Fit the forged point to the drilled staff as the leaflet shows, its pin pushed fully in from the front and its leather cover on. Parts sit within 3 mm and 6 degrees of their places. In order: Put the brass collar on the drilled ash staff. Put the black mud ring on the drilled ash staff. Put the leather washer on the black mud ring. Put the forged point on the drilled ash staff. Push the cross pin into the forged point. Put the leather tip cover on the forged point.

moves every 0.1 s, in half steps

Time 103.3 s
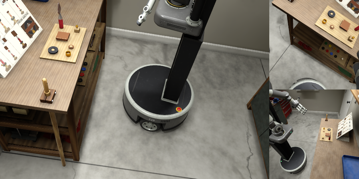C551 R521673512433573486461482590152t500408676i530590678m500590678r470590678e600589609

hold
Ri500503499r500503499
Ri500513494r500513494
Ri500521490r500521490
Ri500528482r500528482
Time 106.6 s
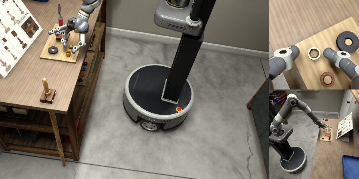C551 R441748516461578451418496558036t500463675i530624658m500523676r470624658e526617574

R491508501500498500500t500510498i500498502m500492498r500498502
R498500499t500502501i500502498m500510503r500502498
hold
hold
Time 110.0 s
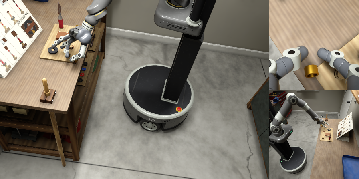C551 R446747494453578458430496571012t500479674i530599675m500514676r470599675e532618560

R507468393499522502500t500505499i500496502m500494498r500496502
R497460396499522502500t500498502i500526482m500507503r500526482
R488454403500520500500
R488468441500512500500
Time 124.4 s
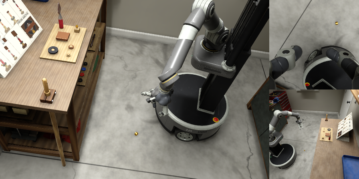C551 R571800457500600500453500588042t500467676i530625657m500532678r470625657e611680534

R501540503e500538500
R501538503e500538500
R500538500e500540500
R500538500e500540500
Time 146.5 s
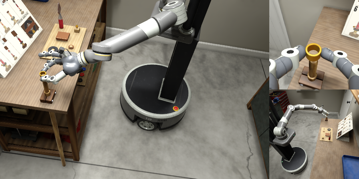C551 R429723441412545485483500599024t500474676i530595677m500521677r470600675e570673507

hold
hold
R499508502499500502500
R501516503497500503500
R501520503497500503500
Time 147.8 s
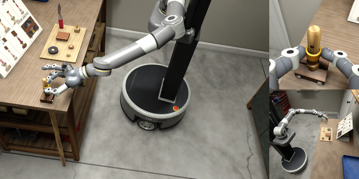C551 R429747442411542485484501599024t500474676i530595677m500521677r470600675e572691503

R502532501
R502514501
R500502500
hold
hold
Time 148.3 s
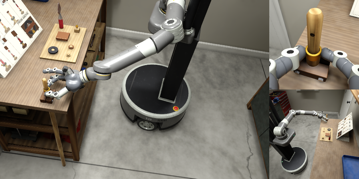C551 R429751442411542484483501599024t500474676i530595677m500521677r470600675e572694502

Rt500505498m500493498
Rt500502499m500498499
Rt500499500m500501500
Rt500498500m500502500
Rt500496500m500503500
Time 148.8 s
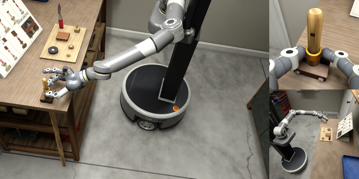C551 R430751442411542484483501599027t500472676i530595677m500523677r470600675e572694502

Rt500495500m500504500
Rt500494500i500515492m500507501r500512493
Ri500520488r500514491
Ri500521487m500505501r500513491
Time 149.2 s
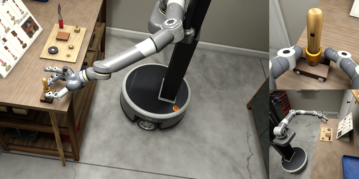C551 R430751442411542484483501599039t500467676i530609669m500529678r470610669e572694502

Ri500516489r500509493
Ri500512491r500512491
Rr500511492
Ri500504497
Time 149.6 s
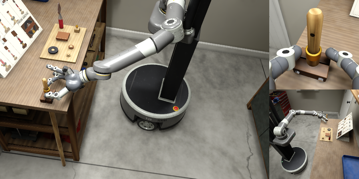C551 R430751442411542484483501599041t500466676i530622659m500531678r470623659e572694502

Ri500503497r500503497
Ri500502498
R502498501t500497500m500504500r500502498
R502484501t500488500m500513500r500504496
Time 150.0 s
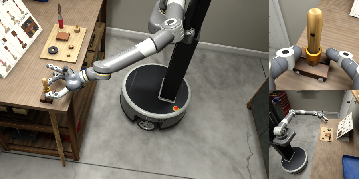C551 R430751442411542484483501599044t500465676i530624657m500533678r470621660e572694502

R502462501t500487500m500513500
R504432501
R505410504
R499400510501494496500
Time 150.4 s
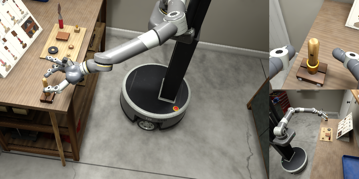C551 R431735442411543484482501598067t500454676i530624657m500544678r470622660e574684503

R487404521503488492500
R466432545504482489500
R452464562504476487500
R452484568504476487500e412388580
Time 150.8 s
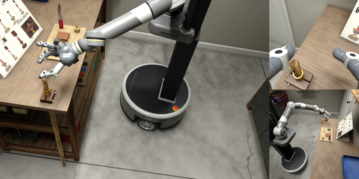C551 R423723452418550473469500595067t500453676i530624657m500544678r470622660e564659514

R463496566504478487500e414408585
R473504563504480489500e415422590
R475508561504480489500e416434594
R480512561504482489500e422448594
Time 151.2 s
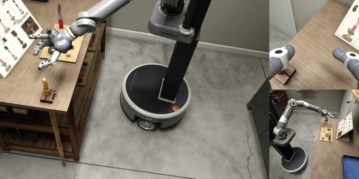C551 R417724466427557464455500589068t500453676i530624657m500544678r470622660e547642532

R485516558505482491500
R487518557505484491500
R490520560503484491500
R494526561503482491500
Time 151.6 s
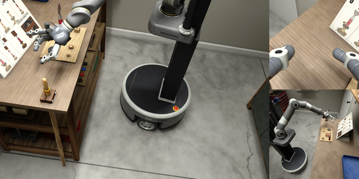C551 R415728478434562457445499583068t500453676i530624657m500544678r470622660e533635551

R493526563505482491500
R495528566506482489500e447496588
R500532570508482490500e454500588
R504540577508480490500e454506594
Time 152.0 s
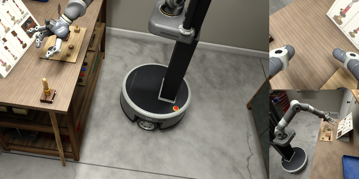C551 R415734492444568453435498576068t500453676i530624657m500544678r470622660e523633570

R502544587508478490500e457510595
R507546591510476491500e460514594
R509548594510476491500e465516592
R509548594510478491500
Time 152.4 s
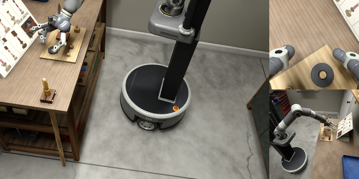C551 R417744512456575450423498563068t500453676i530624657m500544678r470622660e515635590

R506538576507482492500
R504524552504488493500
R502512526
hold
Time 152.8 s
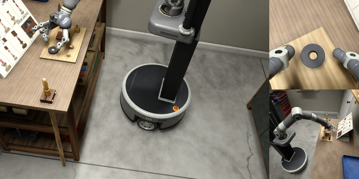C551 R418748521463577449418499557068t500453676i530624657m500544678r470622660e512638600

R499502502
R499502502
hold
hold
R500504500503496499500
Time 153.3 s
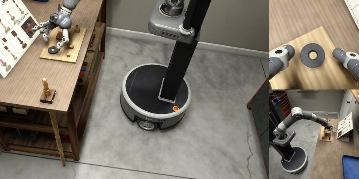C551 R418748521463578449418499558068t500453676i530624657m500544678r470622660e512638600

R500508500505494497500
R498516499509490497500
R498520499513486494500
R499522497513484494500
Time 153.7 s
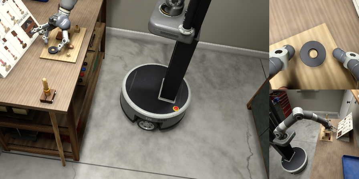C551 R418752521469582452414498551068t500453676i530624657m500544678r470622660e510640596

R498520499510488495500
R500526500506494496500
R500530500503498499500
R500520500
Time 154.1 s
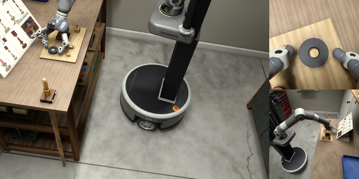C551 R418758521475585454411498546068t500453676i530624657m500544678r470622660e507644593

hold
hold
R500502500t500504500m500496500r500503497
Rt500507500m500494500
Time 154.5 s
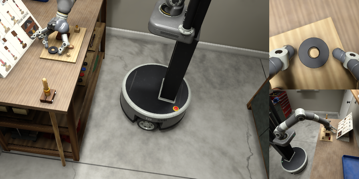C551 R418758521475585454411498546067t500453676i530624657m500544678r470622660e507644593

Rt500504499i500498501m500495499r500502498
Rt500507499i500493506m500491499r500499501
Rt500508499i500493506m500490498r500494505
Rt500508499i500492506m500490499r500492506
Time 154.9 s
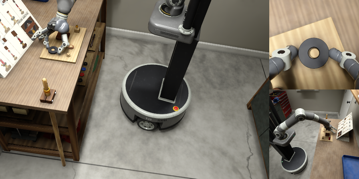C551 R418758521475585454411498546054t500459675i530620661m500536677r470619662e507644593

Rt500508499i500492506m500491498r500491506
Rt500507499i500492506m500491499r500493505
Rt500507499i500492505r500492505
Ri500492505r500492505
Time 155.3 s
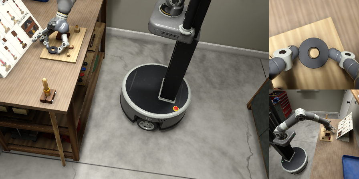C551 R418758521475585454411498546050t500461675i530610668m500535678r470610669e507644593

Rt500507499i500492505m500490498
Ri500492505r500495503
Ri500492505r500495502
R500500500
